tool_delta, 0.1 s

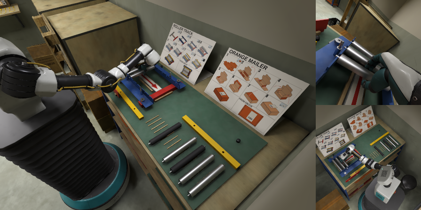R -152 679 971, -11 98 19, -54 -22 81, 34, tips 15 22 124, 24 72 126, 6 72 125, -10 40 61, -22 39 55. Base. Camera 757, -5 73 68, 100 6 0

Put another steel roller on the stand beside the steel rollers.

R501500478500500500499t500500500i500500500m501499500r500500501l501500504
